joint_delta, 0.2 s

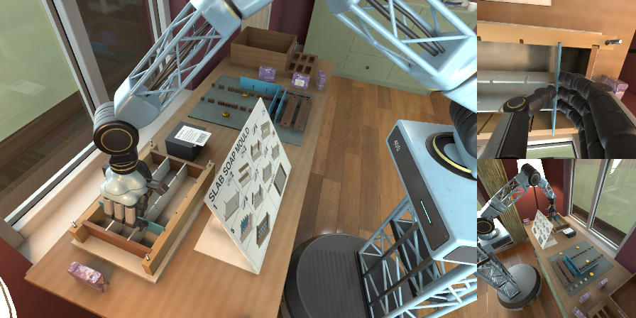R joints 9 57 28 84 -27 42 -49, 830 145 98, 4 10 -99, 24 96 11, 0, tips 0 -11 175, 30 10 177, 0 10 178, -30 9 178. Torso joints 602. Base. Camera 549 500 726, 4 -70 -72, -99 -12 6

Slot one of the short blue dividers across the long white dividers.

R499504498500498495501500t500526486i500486494m500486494r500485493 B500500500
